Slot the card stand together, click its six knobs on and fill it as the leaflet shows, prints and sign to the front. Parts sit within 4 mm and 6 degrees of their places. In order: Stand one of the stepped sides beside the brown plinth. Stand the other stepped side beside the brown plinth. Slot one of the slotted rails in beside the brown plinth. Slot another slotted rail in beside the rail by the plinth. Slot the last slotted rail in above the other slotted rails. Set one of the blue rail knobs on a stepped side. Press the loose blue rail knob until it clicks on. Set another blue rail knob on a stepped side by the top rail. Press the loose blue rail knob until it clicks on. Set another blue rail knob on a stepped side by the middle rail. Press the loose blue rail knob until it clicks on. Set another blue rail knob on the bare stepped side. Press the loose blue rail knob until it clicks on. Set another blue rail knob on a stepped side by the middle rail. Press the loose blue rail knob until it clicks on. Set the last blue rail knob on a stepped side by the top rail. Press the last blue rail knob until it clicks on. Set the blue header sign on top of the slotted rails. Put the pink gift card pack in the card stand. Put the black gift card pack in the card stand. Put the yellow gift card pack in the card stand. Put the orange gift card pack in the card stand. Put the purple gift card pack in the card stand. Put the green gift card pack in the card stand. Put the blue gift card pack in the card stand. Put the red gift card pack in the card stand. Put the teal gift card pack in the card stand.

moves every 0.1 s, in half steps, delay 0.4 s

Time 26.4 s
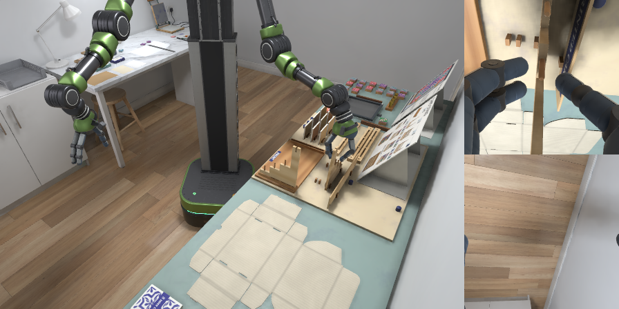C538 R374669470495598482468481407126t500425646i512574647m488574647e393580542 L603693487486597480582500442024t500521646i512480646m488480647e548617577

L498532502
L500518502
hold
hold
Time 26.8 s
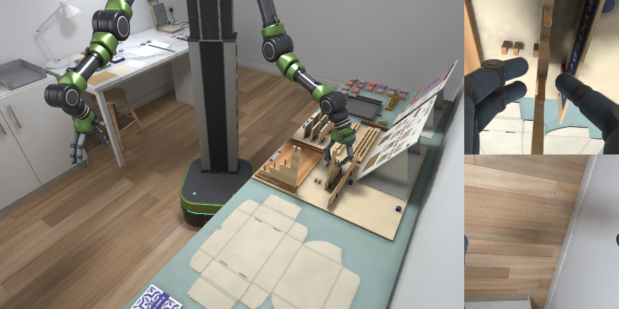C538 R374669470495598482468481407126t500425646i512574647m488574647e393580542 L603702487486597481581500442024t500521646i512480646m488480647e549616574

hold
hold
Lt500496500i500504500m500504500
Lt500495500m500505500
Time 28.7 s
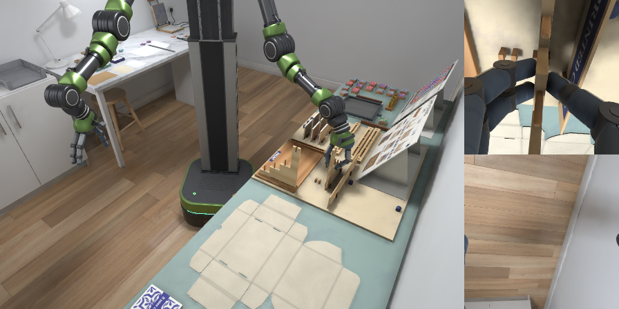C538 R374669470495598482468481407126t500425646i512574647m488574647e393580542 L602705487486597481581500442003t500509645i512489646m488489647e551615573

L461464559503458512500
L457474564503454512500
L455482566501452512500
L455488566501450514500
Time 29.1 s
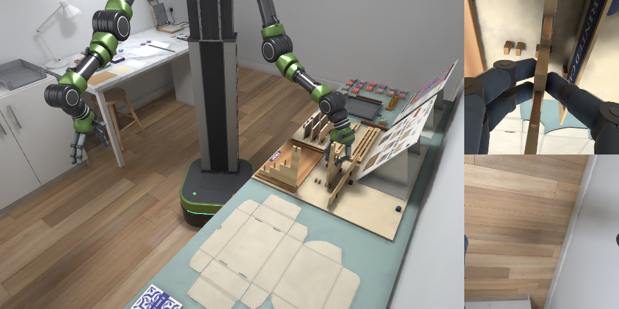C538 R374669470495598482468481407126t500425646i512574647m488574647e393580542 L602700488485597480583501444002t500509644i512489646m488489647e548617576

L455490566501450514500
L459492565501450514500
L463492567499452514500
L469494569499452514500
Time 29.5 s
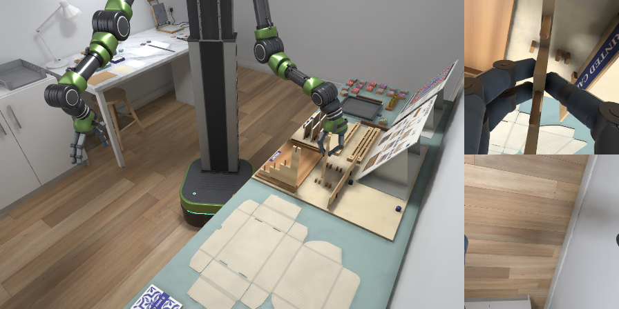C538 R374669470495598482468481407126t500425646i512574647m488574647e393580542 L595695497484596478593507465002t500509644i512489646m488489647e540622586

L477494568497452514500
L485494569497452512500t500475486i500522489m500524488
L494494571495452512500
L500494570495452512500
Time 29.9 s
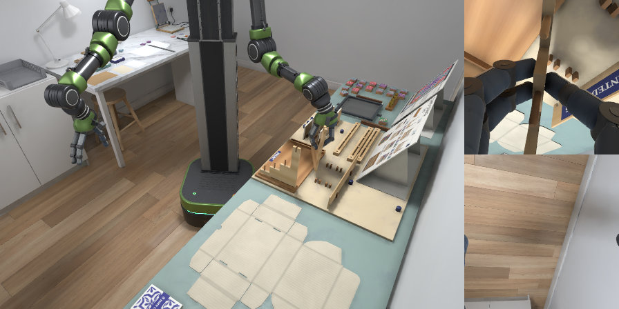C538 R374669470495598482468481407126t500425646i512574647m488574647e393580542 L589694507484595474599514491002t500509644i512489646m488489647e534624595

L508494572495452512500
L514494573493452511500
L522494572493452511500
L524494574493452511500
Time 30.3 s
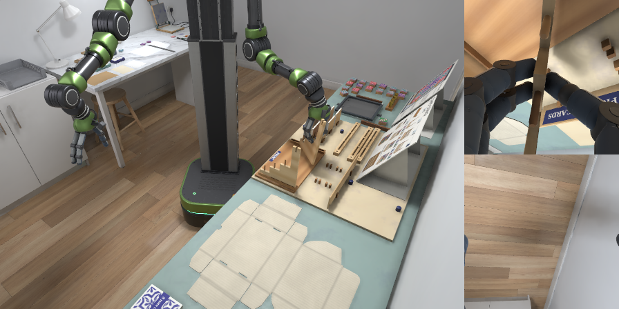C538 R374669470495598482468481407126t500425646i512574647m488574647e393580542 L586693518485593468596522517002t500509644i512489646m488489647e529625603

L528496574491450511500
L528498574491450509500
L530502574491452509500
L528506570491454507500
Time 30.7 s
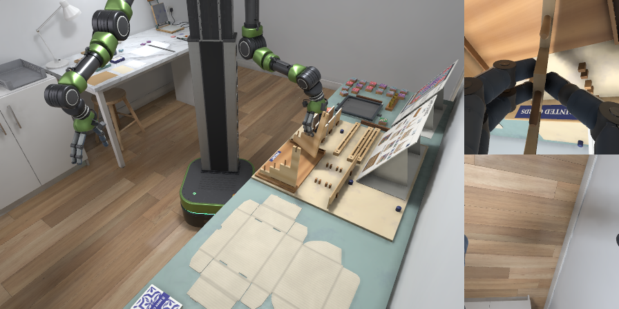C538 R374669470495598482468481407126t500425646i512574647m488574647e393580542 L588692528488591461587529540002t500509644i512489646m488489647e524625610

L525516562492460505500
L518524549492466505500
L513522531
hold
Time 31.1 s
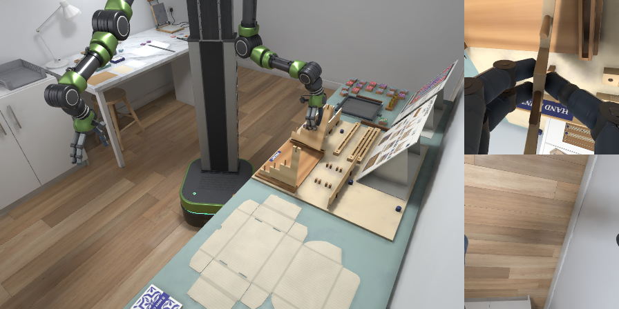C538 R374669470495598482468481407126t500425646i512574647m488574647e393580542 L592692540495588454572536560002t500509644i512489646m488489647e520625613

L503506508500496500500
hold
hold
hold
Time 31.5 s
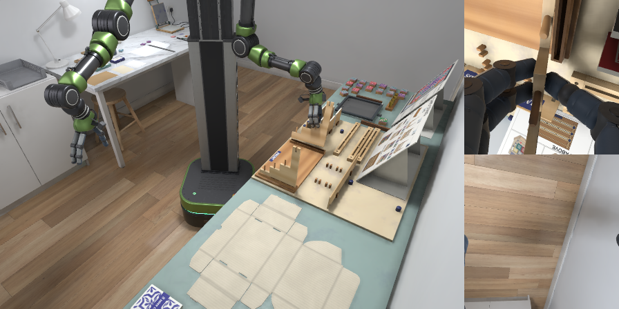C538 R374669470495598482468481407126t500425646i512574647m488574647e393580542 L596695548502586449558540571002t500509644i512489646m488489647e517625615

L502500504498500500500
L506504504496500500500
L506510504
L504514502
L502512504
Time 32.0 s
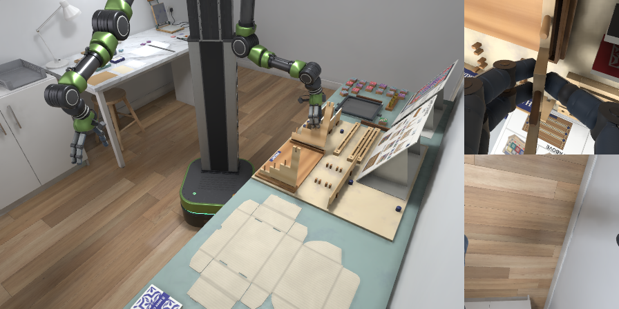C538 R374669470495598482468481407126t500425646i512574647m488574647e393580542 L596696548503586450557540572002t500509644i512489646m488489647e517625615

L502510506
L502506506
L502504504504500498500t500476486i500522488m500525487
L494500494515498489500
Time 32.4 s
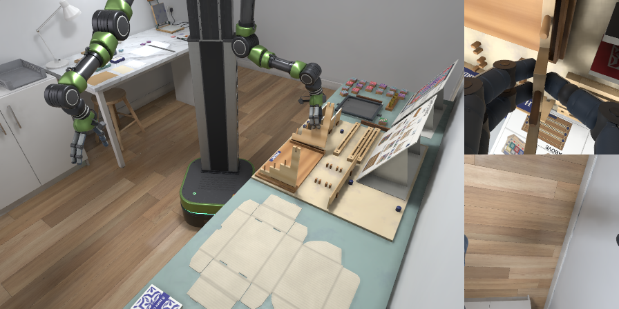C538 R374669470495598482468481407126t500425646i512574647m488574647e393580542 L597697548503586448556542571002t500509644i512489646m488489647e517625614

L485496483525498482500
L476496474532498475500
L472496472536498473500
L474500474534498477500
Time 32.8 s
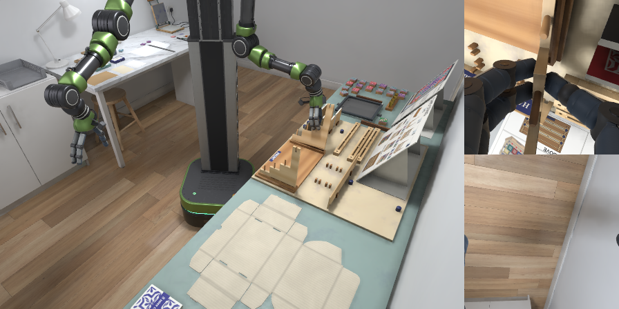C538 R374669470495598482468481407126t500425646i512574647m488574647e393580542 L597699549503586448557541571002t500509644i512489646m488489647e517625614

L478504478529498482500
L489508485519498492500
L497510490514500501500
L506512494509500507500
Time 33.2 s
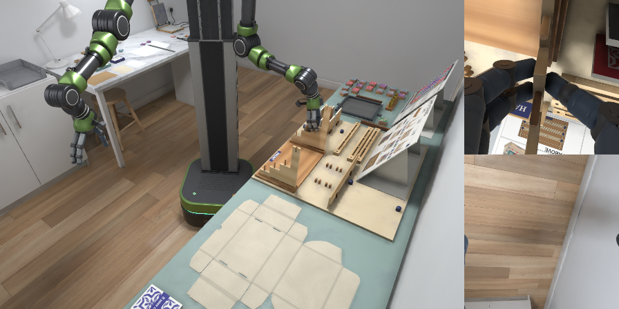C538 R374669470495598482468481407126t500425646i512574647m488574647e393580542 L594699546513592462559523577002t500509644i512489646m488489647e519625615

L508514495507500509500
L508514495505500510500
L506512498504500506500
hold
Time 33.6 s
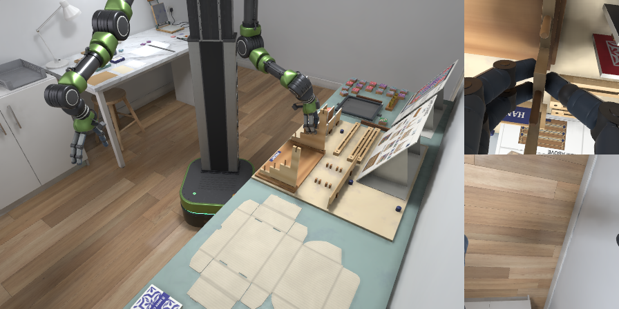C538 R374669470495598482468481407126t500425646i512574647m488574647e393580542 L592700543520595475560509580002t500509644i512489646m488489647e523625612

hold
hold
hold
Lt500488495i500512495m500513495
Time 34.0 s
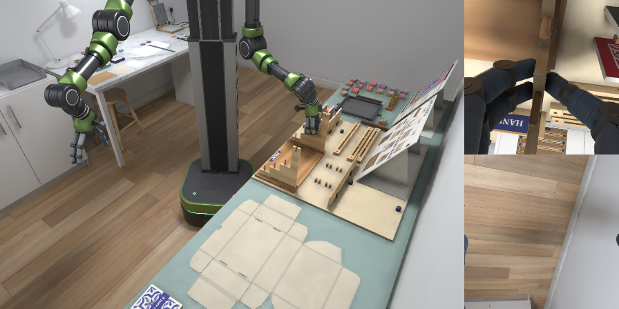C538 R374669470495598482468481407126t500425646i512574647m488574647e393580542 L593702542516596478559509580002t500509644i512489646m488489647e525625608

Lt500500499i500501500m500501500
Lt500501500i500499500m500499500
Lt500502500i500497500m500497500
Lt500503500i500496500m500496500
Lt500508500i500492500m500492499
Lt500509500
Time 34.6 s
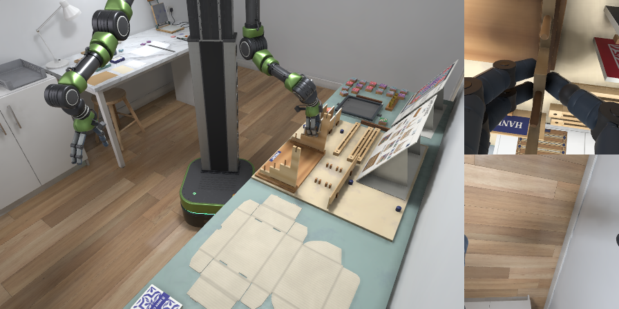C538 R374669470495598482468481407126t500425646i512574647m488574647e393580542 L594702542515596479559508580004t500510645i512489646m488489647e526625608

Li500496500m500495500
hold
hold
L500484500t500500501
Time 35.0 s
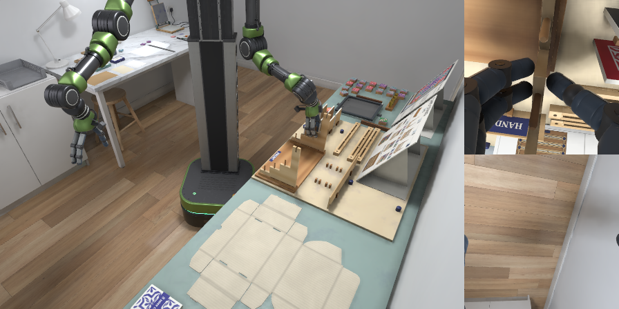C538 R374669470495598482468481407126t500425646i512574647m488574647e393580542 L593703542515597479559508580013t500514645i512484646m488485647e526625608

L500458502
L500424502
L498394504
L494376506
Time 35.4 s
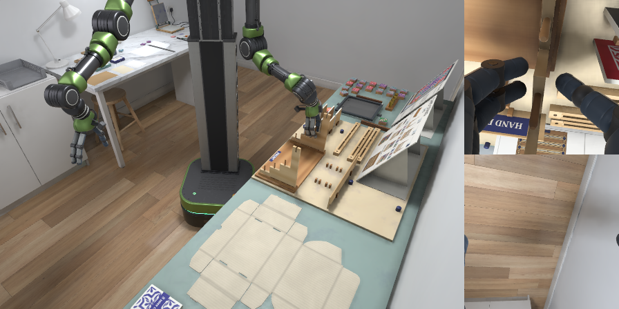C538 R374669470495598482468481407126t500425646i512574647m488574647e393580542 L593703542515597479559508580024t500521645i512480646m488480647e526625608

L487366511
L474374520
L458392531
L451416536
